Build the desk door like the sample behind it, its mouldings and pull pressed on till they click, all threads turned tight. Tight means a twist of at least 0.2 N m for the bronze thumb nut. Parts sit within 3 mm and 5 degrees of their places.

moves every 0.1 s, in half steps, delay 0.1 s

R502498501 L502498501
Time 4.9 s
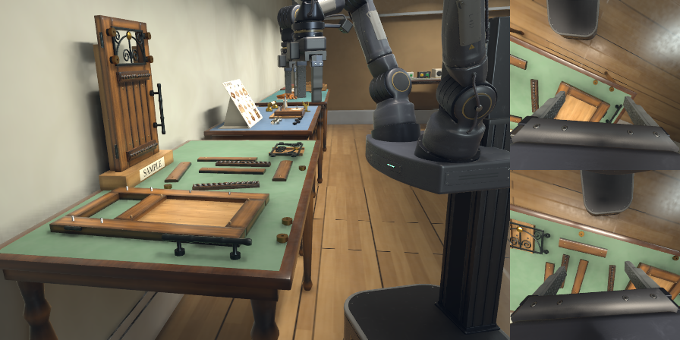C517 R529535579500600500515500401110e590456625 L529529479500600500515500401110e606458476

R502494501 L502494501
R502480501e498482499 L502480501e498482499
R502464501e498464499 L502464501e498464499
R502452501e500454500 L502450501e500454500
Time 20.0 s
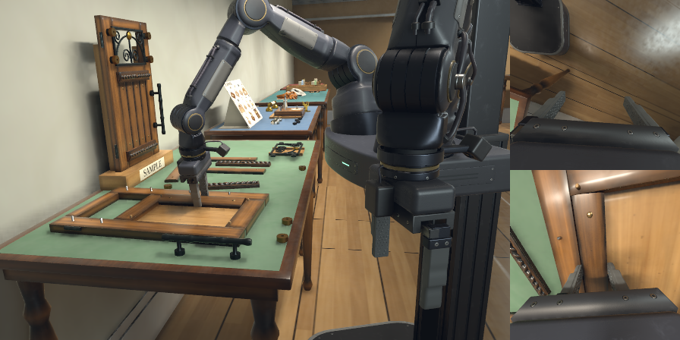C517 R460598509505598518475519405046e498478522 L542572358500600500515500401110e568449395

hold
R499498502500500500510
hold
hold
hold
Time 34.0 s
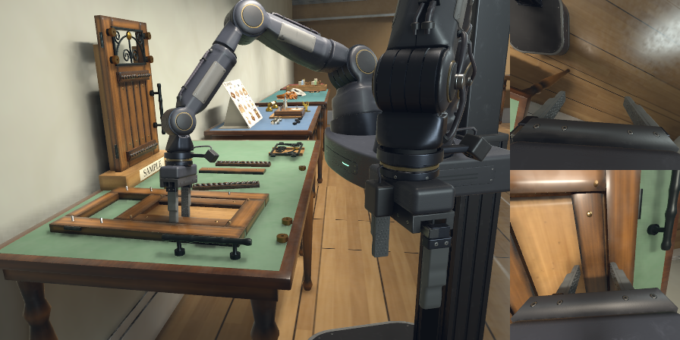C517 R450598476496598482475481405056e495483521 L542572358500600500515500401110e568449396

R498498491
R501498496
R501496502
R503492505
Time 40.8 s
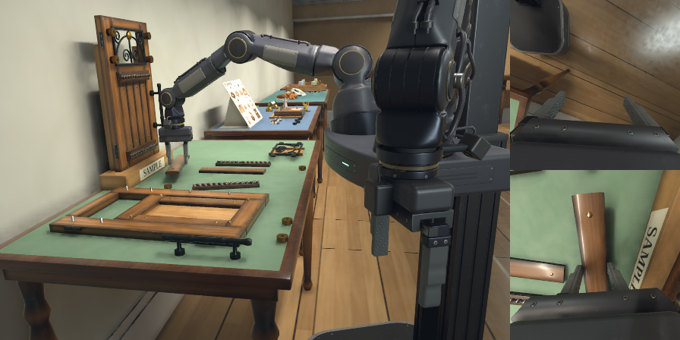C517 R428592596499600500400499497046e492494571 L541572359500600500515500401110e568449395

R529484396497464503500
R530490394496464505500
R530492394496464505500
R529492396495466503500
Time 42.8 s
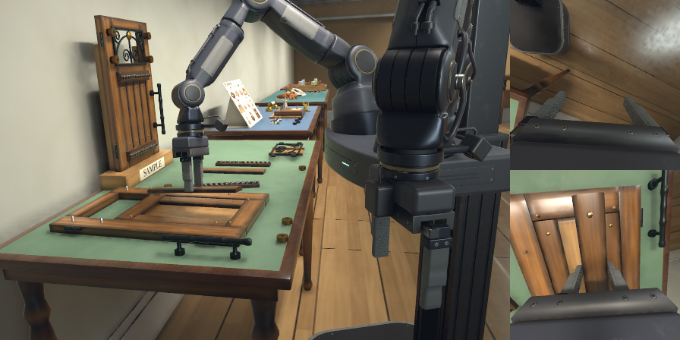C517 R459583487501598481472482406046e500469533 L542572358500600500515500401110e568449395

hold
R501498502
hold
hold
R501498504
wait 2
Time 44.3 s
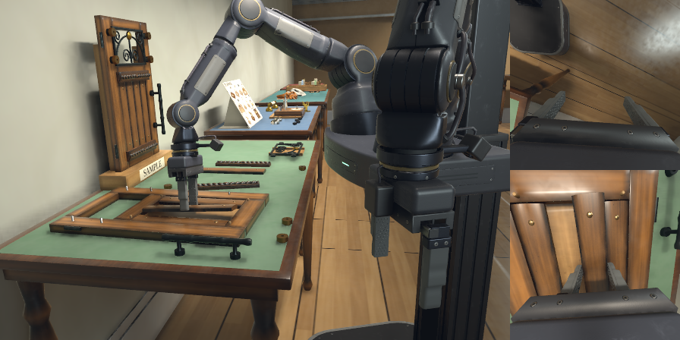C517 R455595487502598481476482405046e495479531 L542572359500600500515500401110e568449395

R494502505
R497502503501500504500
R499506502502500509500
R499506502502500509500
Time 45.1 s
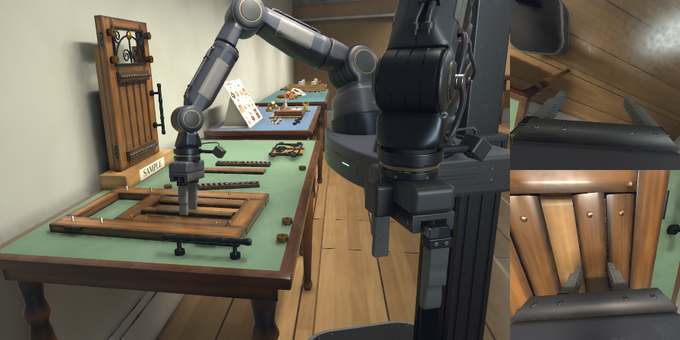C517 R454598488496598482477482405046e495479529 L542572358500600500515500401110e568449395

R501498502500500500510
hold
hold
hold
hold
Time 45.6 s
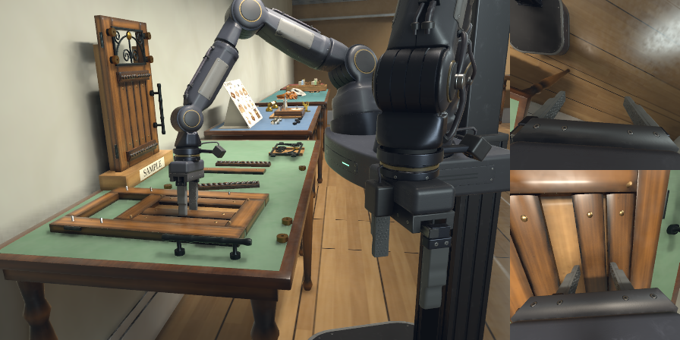C517 R454598488496598482477482404056e495479529 L542572359500600500515500401110e568449395

R502500501
R501500498
R498500493
R498498491
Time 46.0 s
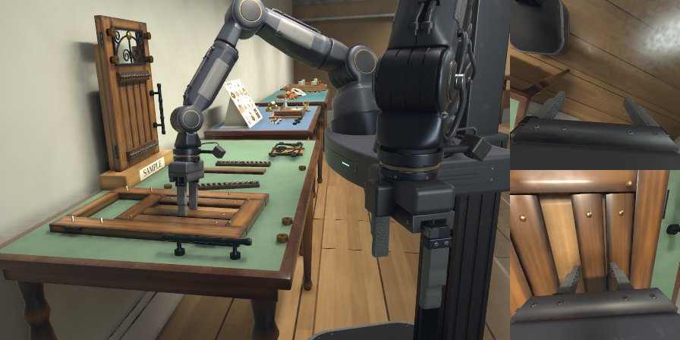C517 R454598487496598482477482404056e495479528 L542572359500600500515500401110e568449395

R500498494
hold
R503496505
R504486507
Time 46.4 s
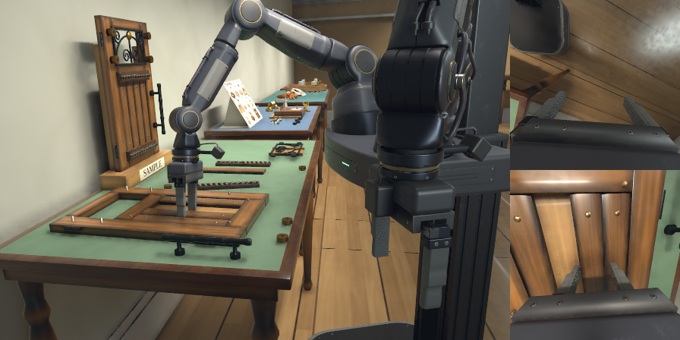C517 R453598486496598482477482404056e495480527 L542572358500600500515500401110e568449395

R502472507
R504456514
R509442534
R515442561502500501500
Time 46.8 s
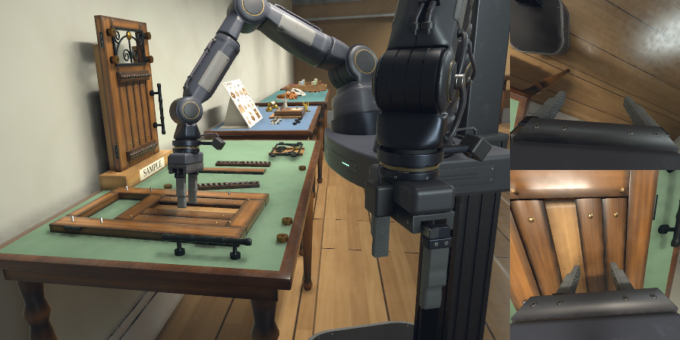C517 R454591488496598482477482404056e497475529 L542572358500600500515500401110e568449395

R520458585504500499500
R524474599505500497500
R525486604505500497500
R525494604504500499500
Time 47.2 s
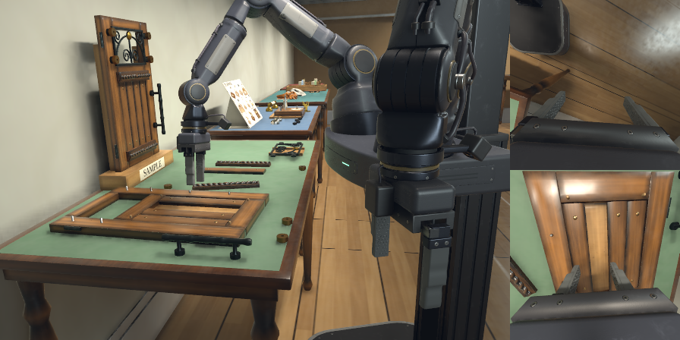C517 R458583506497599485476485404056e502465540 L542572359500600500515500401110e568449395

R526496606504500499500
R525496604505500497500
R526496606507500498500
R525496604
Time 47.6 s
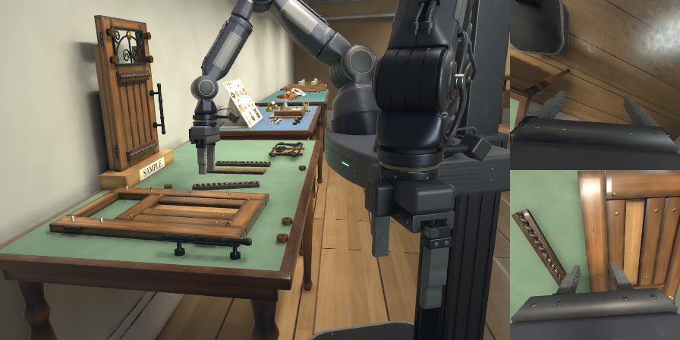C517 R463582529497599489476488404056e506461553 L542572359500600500515500401110e568449395

R525494604504500499500
R526494608504500499500
R525496606507500498500
R525496604
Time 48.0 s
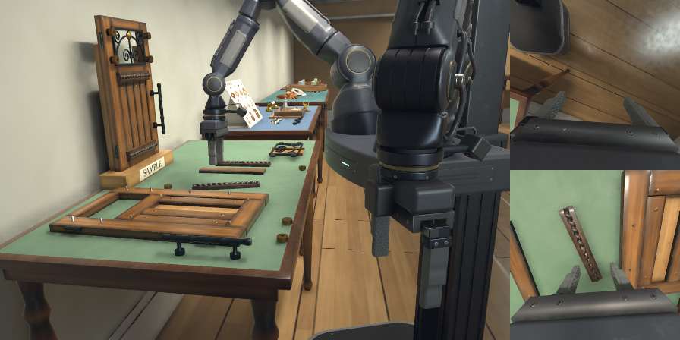C517 R468581551498600492476492403056e511458565 L542572359500600500515500401110e568449395

R525496604504500499500
R526496606504500499500
R527496604507500498500
R525494604
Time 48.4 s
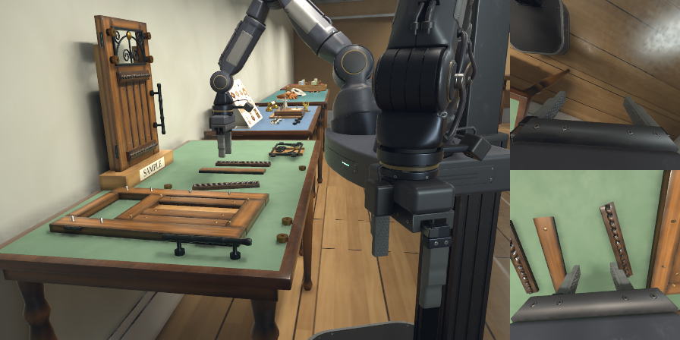C517 R473581574499600496476495403056e516457575 L542572359500600500515500401110e568450395

R524494601504500499500
R524496593504500499500
R518498572504500499500
R510498543
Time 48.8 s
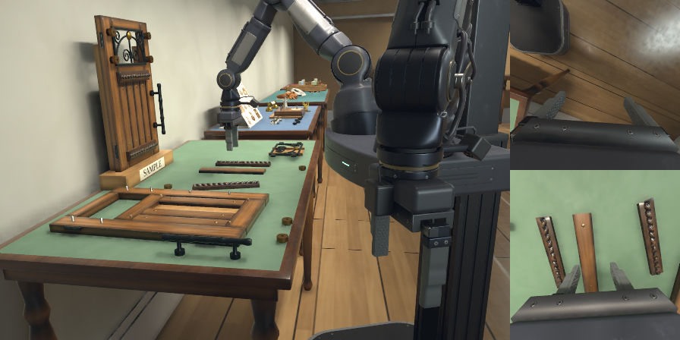C517 R478580594500600499476499403056e521457583 L542572359500600500515500401110e568450395

R505498518
hold
hold
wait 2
R501498498
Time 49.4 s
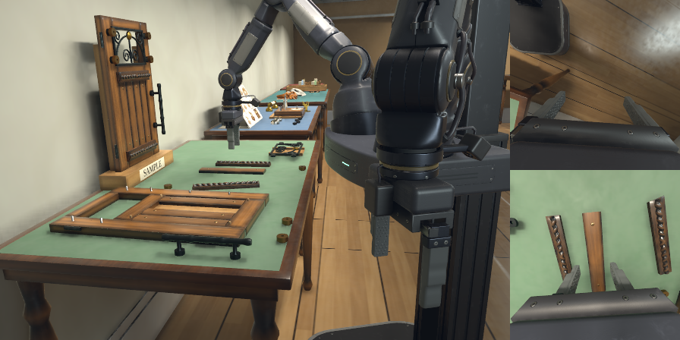C517 R479580598500600500476500403056e522458585 L542572359500600500515500401110e568450395

hold
R502498499
hold
hold
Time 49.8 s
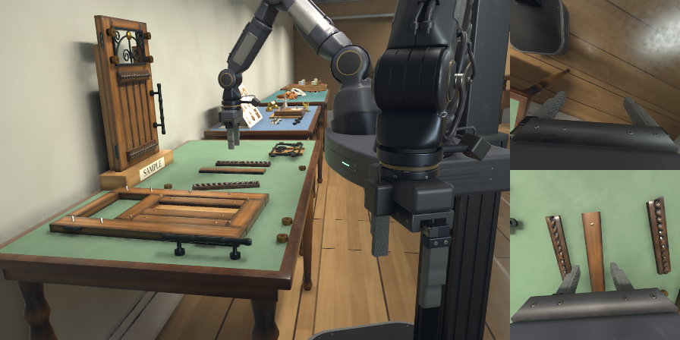C517 R479580598500600500476500403056e522457585 L542572359500600500515500401110e568450395

hold
R493530502
R486562504
R486584504
R491582502
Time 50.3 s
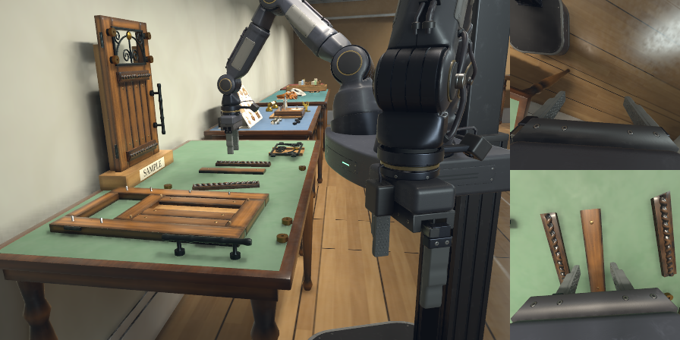C517 R477586598500600500476500403056e518462586 L542572359500600500515500401110e568450395

R498566501
R502542501
R502520501
hold
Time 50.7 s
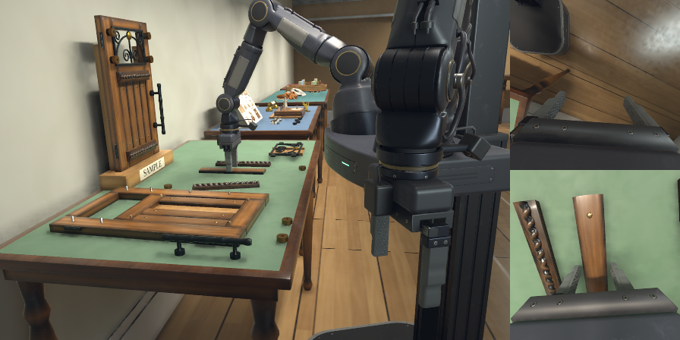C517 R476601598500600500476500403056e511473588 L541572359500600500515500401110e568449395

hold
hold
R502498501500498500497
hold
hold
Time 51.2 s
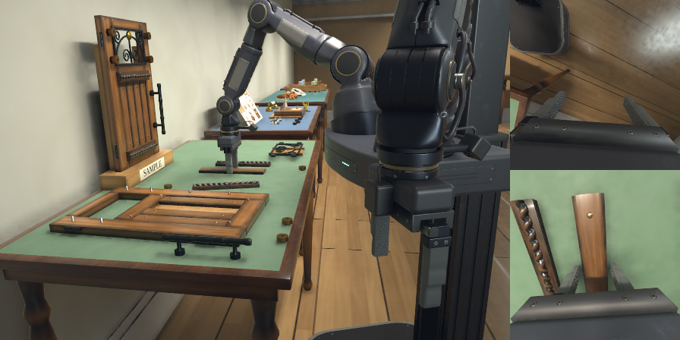C517 R476601598500600500477500403056e510473588 L542572359500600500515500401110e568449395

hold
hold
R502498501500500500497
hold
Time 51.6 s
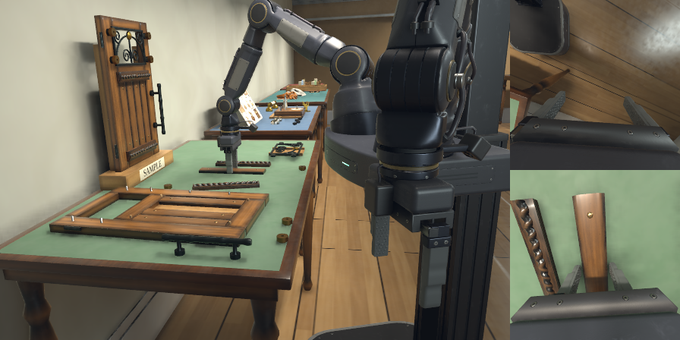C517 R476601598500600500477500403050e510473589 L542572359500600500515500401110e568449395

R502498501500500500497
hold
R500500500500500500497
hold
R502500499500500500497
R502490499
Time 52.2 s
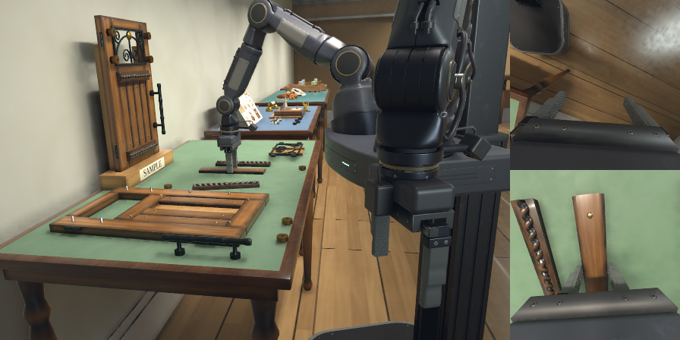C517 R476601598500600500477500403046e510473588 L542572359500600500515500401110e568449395

R502474501
R498458487
R495444461e518458476
R492446435
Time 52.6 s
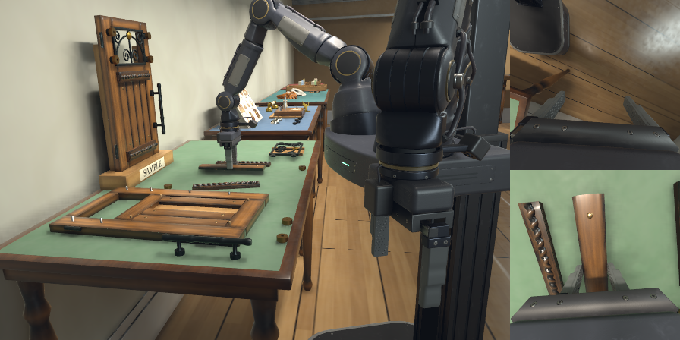C517 R476597597500600500477500403046e512470587 L541572359500600500515500401110e568450395

R491460414500502500500
R488476400
R487486398
R487492398499500498500
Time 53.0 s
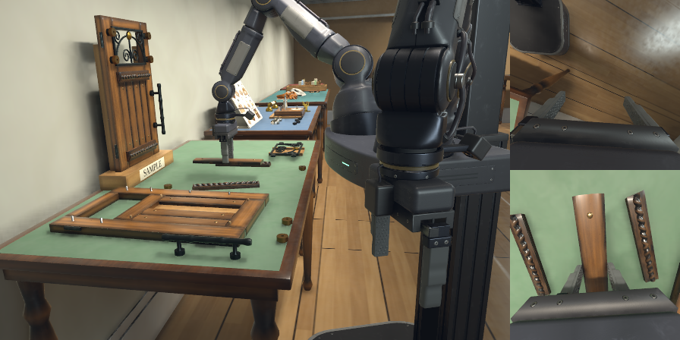C517 R473588580500600500476500403046e513462577 L542572359500600500515500401110e568450395

R487494398
R488492396
R489492397
R489492398
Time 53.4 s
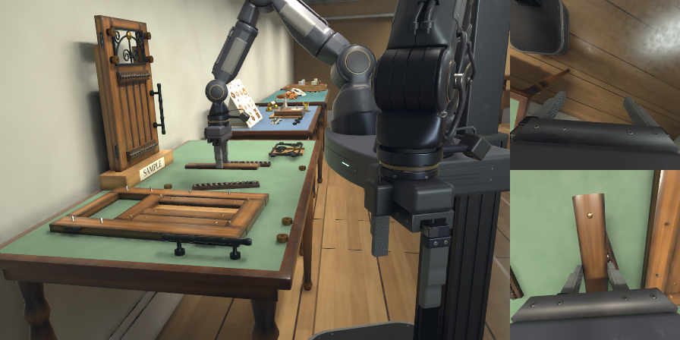C517 R470587557501600499476500403046e508460563 L541572359500600500515500401110e568450396

R487494398498500499500
R484494399
R485494397499502498500
R489492398
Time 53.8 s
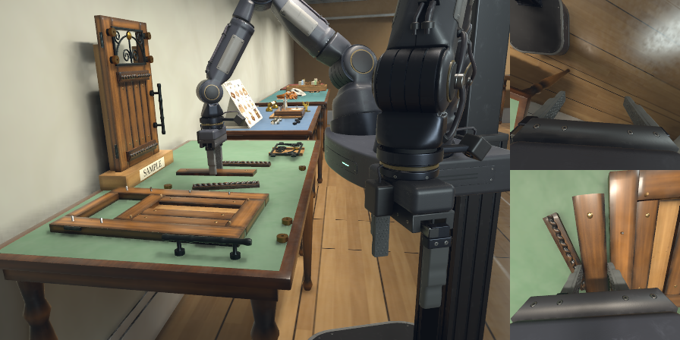C517 R467585535502600499476499403046e506460549 L542572359500600500515500401110e568450395

R488492396
R488492400
R487492398
R489494411
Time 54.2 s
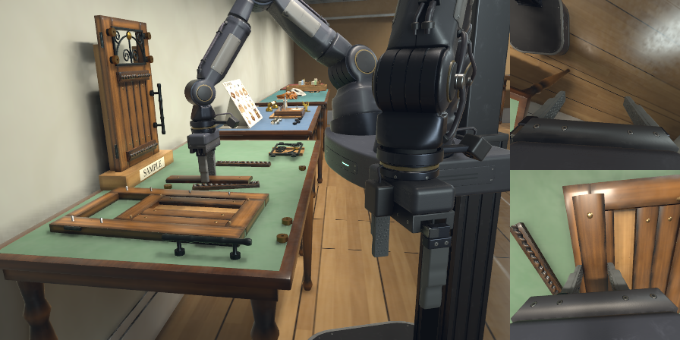C517 R464584513503600499475500403046e504463535 L542572359500600500515500401110e568450396

R491496433498500499500
R495496461
R498496485
hold
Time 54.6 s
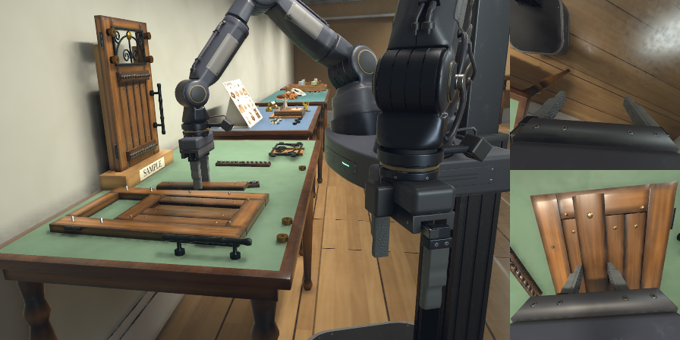C517 R462583497503600499475499403046e504466526 L542572358500600500515500401110e568449396

hold
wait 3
R501498504
hold
hold
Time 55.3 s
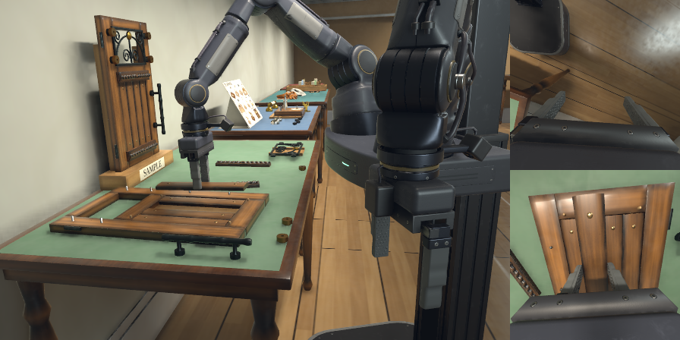C517 R462583497503600498475499403046e504466526 L542572358500600500515500401110e568450396

hold
R492522506
R481546507
R479554508
R484544506
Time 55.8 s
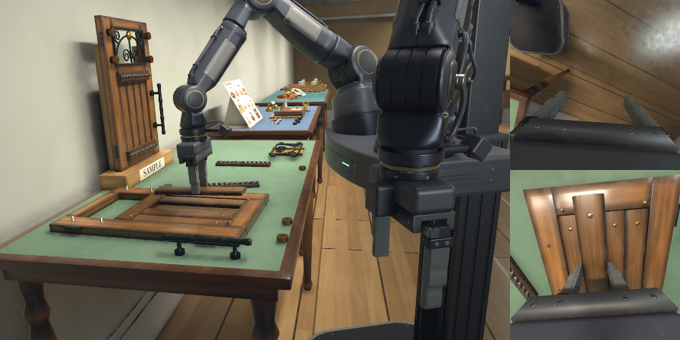C517 R460588498503600498475499403046e501470526 L542572358500600500515500401110e568450396

R492532506
R497518503
R497510503
R493502502
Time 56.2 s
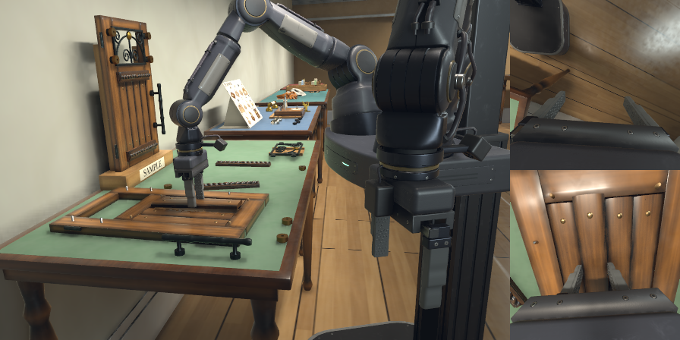C517 R458596498503600498475499403046e498476525 L542572359500600500515500401110e568449396

R495500503501502502500
R499502502503500505500
R501502504
R501502502501500504500
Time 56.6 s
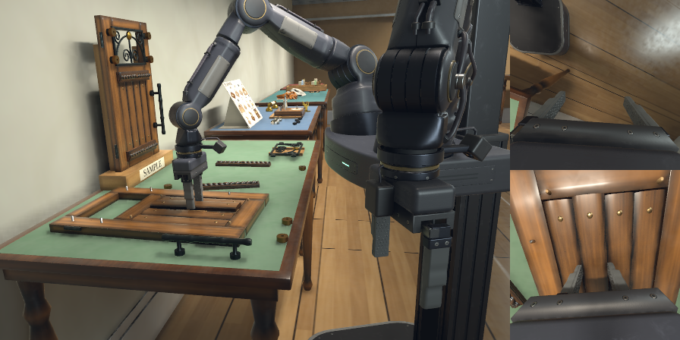C517 R457597498502600499475500403046e498477524 L542572358500600500515500401110e568450396

hold
hold
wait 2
R499498502499500502510
hold
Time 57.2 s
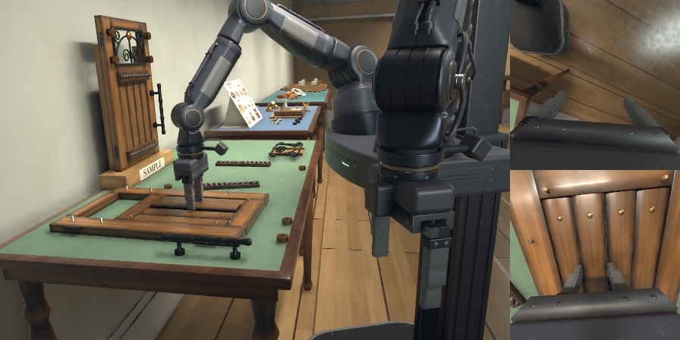C517 R457597498500600500475500403046e498476523 L542572359500600500515500401110e568450396

hold
R501498502500500500500
R503490503
R503474503
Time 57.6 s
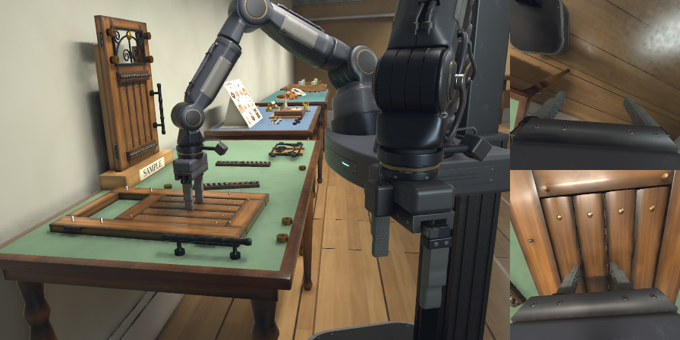C517 R456597499500600500475500403056e498476523 L542572359500600500515500401110e568450396

R506456514500498500500
R512442535500494500500
R521444561500490500500
R530460582500488500500
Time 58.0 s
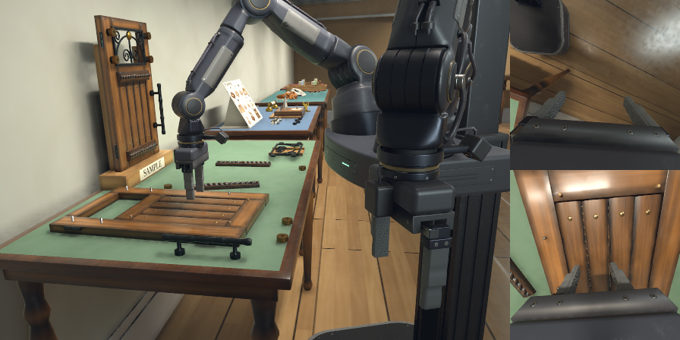C517 R458589502500600500477500403056e501469527 L542572358500600500515500401110e568449396

R534478596500486500500e515464574
R536490603500484500500
R536494603500484500500
R536496601501484498500
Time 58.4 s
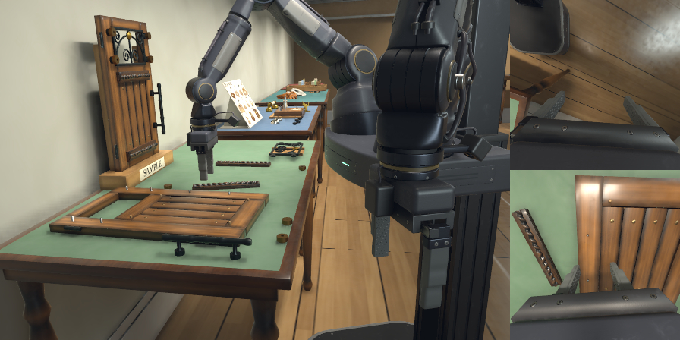C517 R464583521499600499487499401056e505460542 L542572359500600500515500401110e568449395

R536498601501484498500
R535498600500486500500
R533496591502488501500
R527496571502490501500
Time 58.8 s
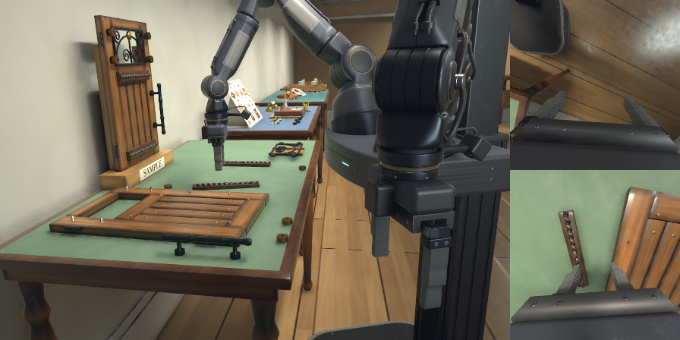C517 R471583543500600499499499400056e510457557 L542572359500600500515500401110e568450395

R516498543500492500500
R507500519
R501500504
hold
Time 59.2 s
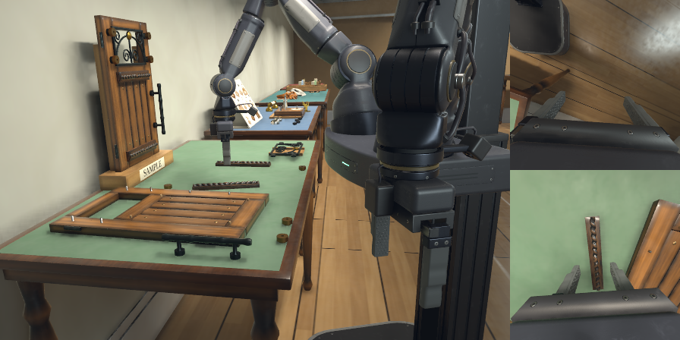C517 R475582553500600500505500400056e513456564 L542572359500600500515500401110e568450395

hold
R498526501
R494554500
R494572500500502500500
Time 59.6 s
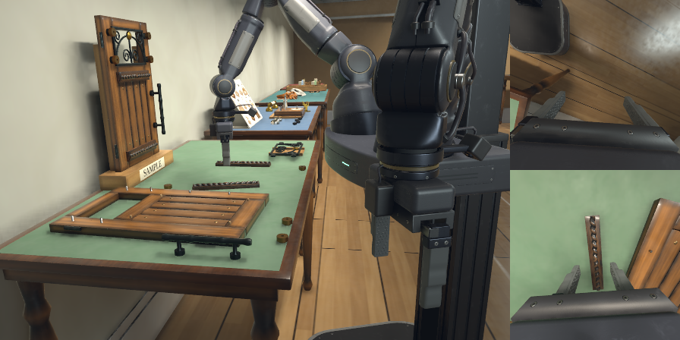C517 R475584553500600500504500400056e511457563 L542572359500600500515500401110e568449395

R494574500
R500558500
R502538501
R502518501
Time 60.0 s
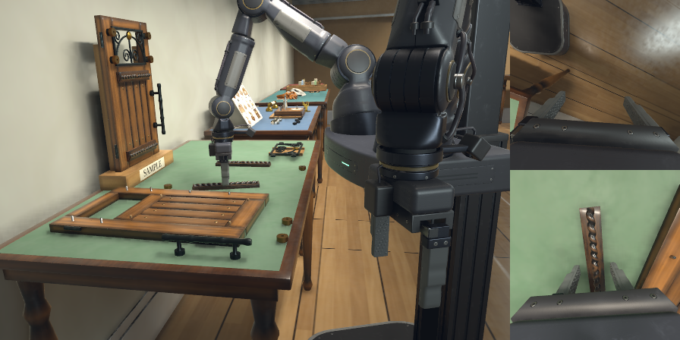C517 R473599553500600500504500400056e501468561 L541572359500600500515500401110e568449395

hold
hold
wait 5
R502498499500500500460
R502498501500500500460
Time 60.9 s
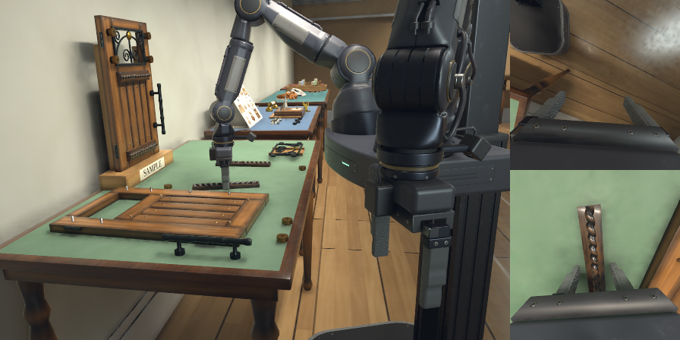C517 R473602553500600500504500400056e500470561 L542572359500600500515500401110e568449395

R502500501500500500460
R499500502500500500460
R500500500500500500466
hold
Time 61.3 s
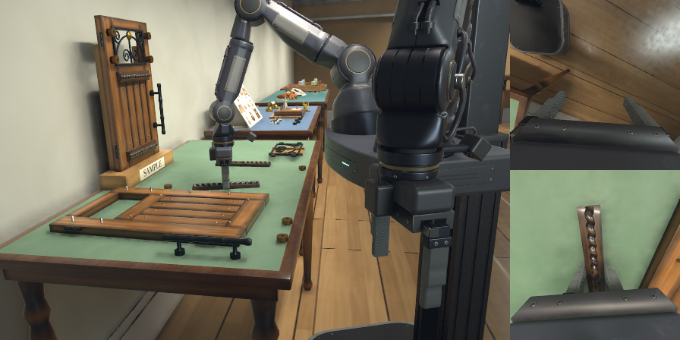C517 R473602553500600500504500400033e500470560 L542572359500600500515500401110e568449395

R502492501
R502476501
R494458492500494500500
R480446477500484500500
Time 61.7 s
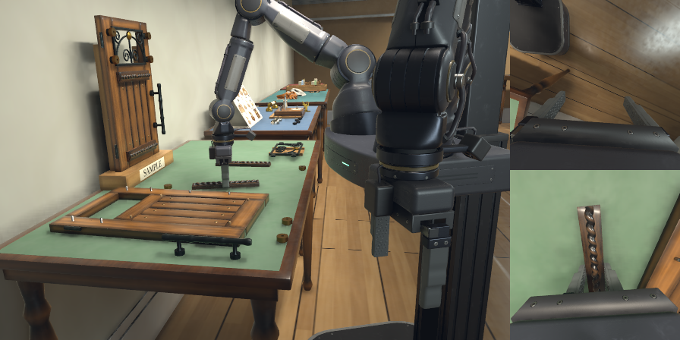C517 R473600553500600500504500400033e501468561 L541572359500600500515500401110e568450395

R460450459500470500500
R444462443500458500500
R439478433500452500500
R435488430500450500500
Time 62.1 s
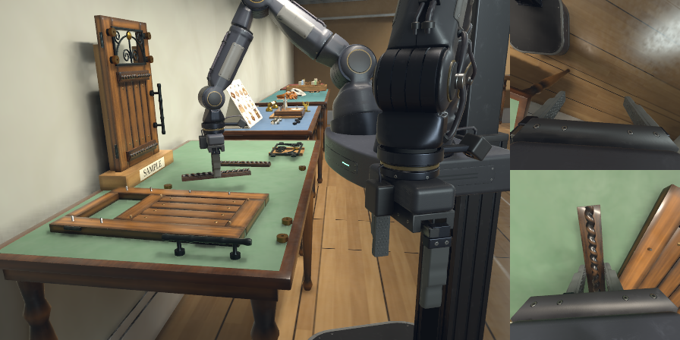C517 R465590544500600500524500403033e504464559 L542572359500600500515500401110e568449395

R435494432500450500500
R433494430498450501500
R435496430498450501500
R433496430499448502500
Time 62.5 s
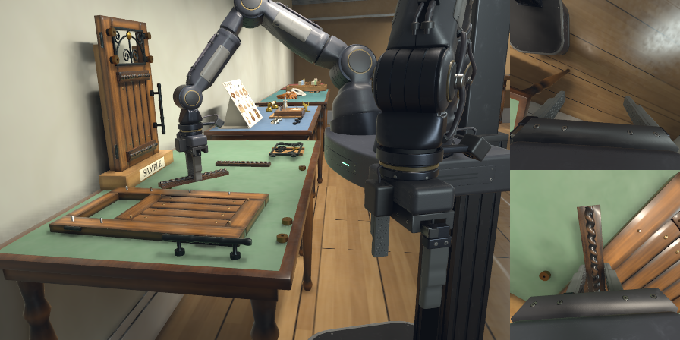C517 R451588529500600500558500419033e498471554 L541572359500600500515500401110e568449395

R435496432500450500500
R432496429499450502500
R435502432499452502500
R435506432499450502500
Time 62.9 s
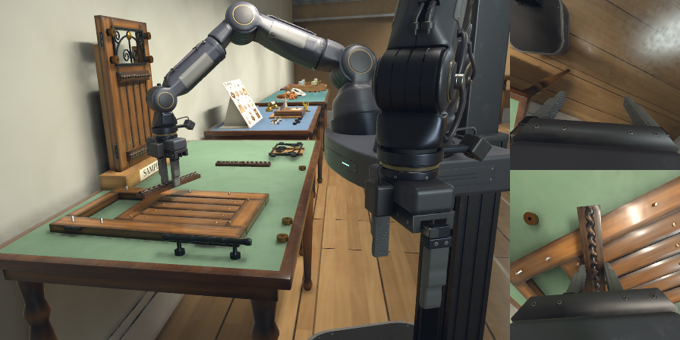C517 R436587513501600500584499446033e491483546 L542572359500600500515500401110e568449395

R448516445499458502500
R468526467499476502500
R484524485499488502500
R495512496
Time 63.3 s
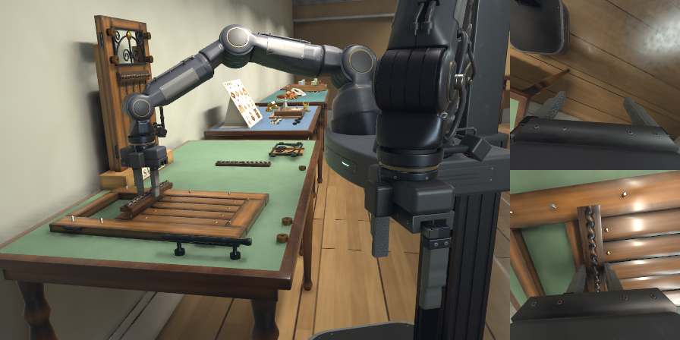C517 R425591501500600500596500473033e487499536 L541572358500600500515500401110e568449395

hold
hold
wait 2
R501498504
hold
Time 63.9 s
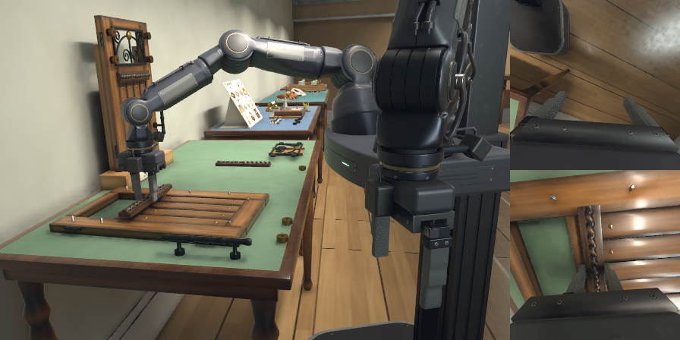C517 R425593501500600500597500475033e487501535 L542572359500600500515500401110e568449395

hold
hold
R503500503
R503506503
R501514502
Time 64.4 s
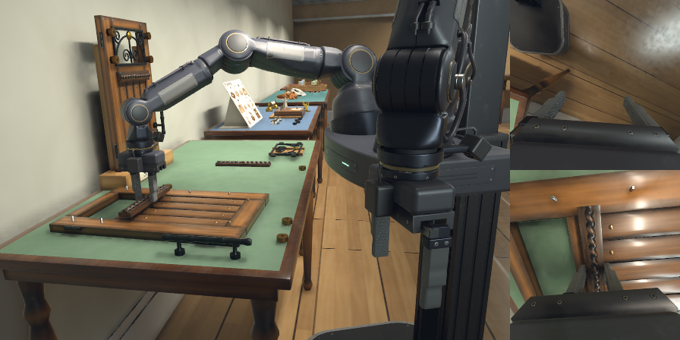C517 R425593501500600500597500475033e487501535 L542572358500600500515500401110e568449395

R501518502
R501510502
hold
hold
R502508501
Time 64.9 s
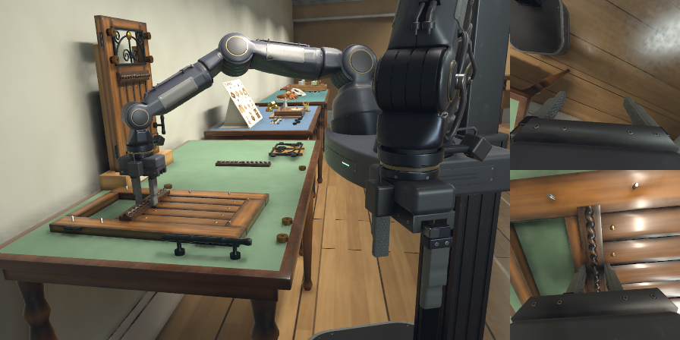C517 R424596501500600500597500475033e487503535 L542572358500600500515500401110e568449395

R501510502
R503514503
R503518503
R503518503
